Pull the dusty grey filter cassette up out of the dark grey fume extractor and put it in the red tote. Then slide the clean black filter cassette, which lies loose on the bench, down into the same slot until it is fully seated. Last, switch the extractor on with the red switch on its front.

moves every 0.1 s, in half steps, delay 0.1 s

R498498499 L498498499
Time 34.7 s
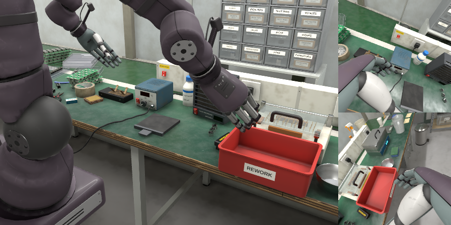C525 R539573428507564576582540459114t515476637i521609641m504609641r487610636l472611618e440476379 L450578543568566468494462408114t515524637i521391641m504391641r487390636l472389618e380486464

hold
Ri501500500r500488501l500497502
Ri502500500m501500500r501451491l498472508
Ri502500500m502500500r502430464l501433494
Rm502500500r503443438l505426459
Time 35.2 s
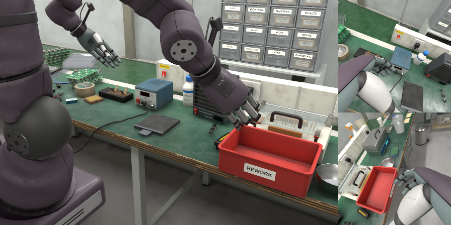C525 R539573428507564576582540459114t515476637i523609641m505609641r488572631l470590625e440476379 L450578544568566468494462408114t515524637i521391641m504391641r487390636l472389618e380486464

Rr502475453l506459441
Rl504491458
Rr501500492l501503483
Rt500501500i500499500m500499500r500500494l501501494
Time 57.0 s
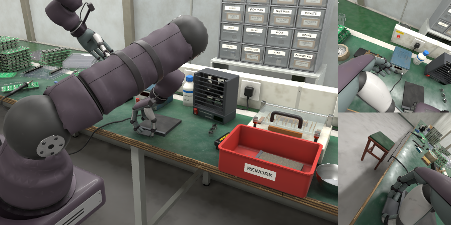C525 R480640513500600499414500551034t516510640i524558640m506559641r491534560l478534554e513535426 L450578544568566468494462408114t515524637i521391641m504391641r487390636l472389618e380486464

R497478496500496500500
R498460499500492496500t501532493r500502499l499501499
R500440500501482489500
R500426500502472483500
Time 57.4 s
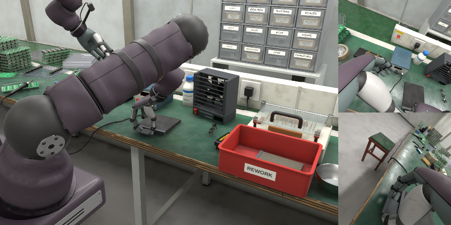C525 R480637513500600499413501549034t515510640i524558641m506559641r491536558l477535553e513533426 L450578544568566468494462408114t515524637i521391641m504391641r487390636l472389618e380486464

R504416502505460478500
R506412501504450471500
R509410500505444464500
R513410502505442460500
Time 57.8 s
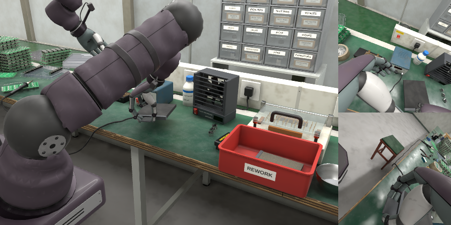C525 R481624514512599503405511530034t515510640i524558641m506559641r491537557l477535552e510526425 L450578544568566468494462408114t515524637i521391641m504391641r487390636l472389618e380486464

R516410504507442456500
R522412505506444454500
R527416505505446451500
R530416507504450448500
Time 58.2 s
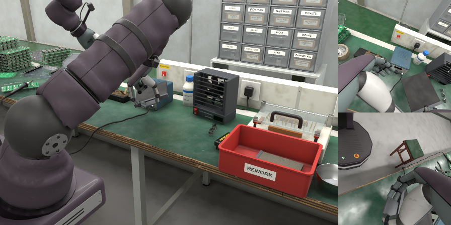C525 R485609515533593514406534498034t515510640i524558641m506559641r491537557l477535552e503517425 L450578544568566468494462408114t515524637i521391641m504391641r487390636l472389618e380486464

R534418508504452444500e464458495
R537418510503456441500
R542420510502458440500
R545422512500460439500
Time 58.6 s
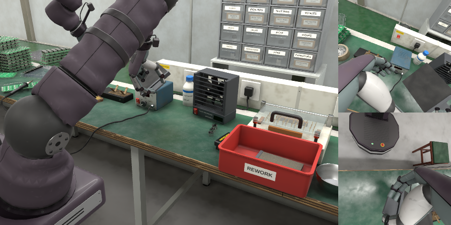C525 R492595517555579529425561474034t514510640i524558641m506560641r491537557l477535552e497509424 L450578544568566468494462408114t515524637i521391641m504391641r487390636l472389618e380486464

R549424514496464437500m499483492
R552426518495466435500
R555428519491468435500
R557430520487472433500
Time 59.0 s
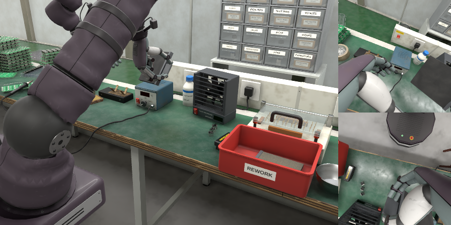C525 R501581521571556543460582460034t514510640i524558641m506559641r491537557l477535552e491504424 L450578544568566468494462408114t515524637i521391641m504391641r487390636l472389618e380486464

R561432522485474434500
R561436525480476434500
R565440527477476434500
R567444528473478434500
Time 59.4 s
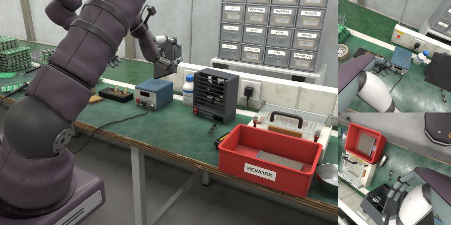C525 R512568526580530552501586449034t514510640i524558641m506559641r491537557l477535552e486503427 L450578544568566468494462408114t515524637i521391641m504391641r487390636l472389618e380486464

R567448528469480437500t503531494e493524530
R568452530467480438500
R571458532463480441500
R572464535460480441500
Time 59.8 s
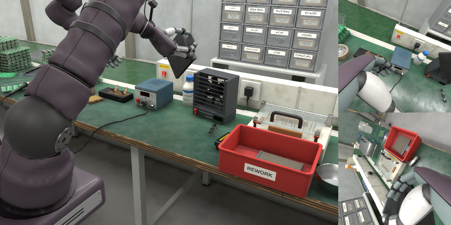C525 R524558531580510559537568437034t514510640i524558641m506559641r491537557l477535552e484506432 L450579544568566468494462408114t515524637i521391641m504391641r487390636l472389618e380486464

R571470537457480444500
R569478540455478448500
R565488540457478453500
R560494537461480458500
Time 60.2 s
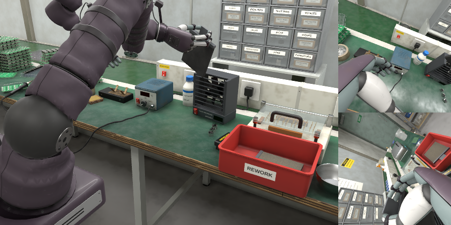C525 R536552539574500567563534430034t515510640i524558641m506559641r491537557l477535552e484510436 L450578544568566468494462408114t515524637i521391641m504391641r487390636l472389618e380486464

R547500531465484467500
R534502522474488476500e512524511
R520502513483492485500
R511500505493496492500
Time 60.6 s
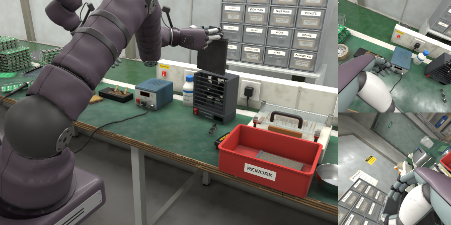C525 R544552545567500574574505433034t515510640i524558641m506559641r491537557l477535552e485514438 L450579544568566468494462408114t515524637i521391641m504391641r487390636l472389618e380486464

hold
hold
hold
R500502496501500503500
R500506496502500505500
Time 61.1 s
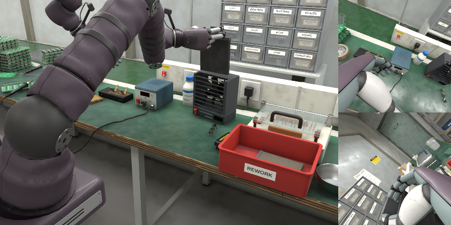C525 R546552546566500575575500434034t515510640i524558641m506559641r491537557l477535552e486516439 L450578544568566468494462408114t515524637i521391641m504391641r487390636l472389618e380486464

R500514496504500506500
R500522496504502506500
R500534496502502505500
R499544497
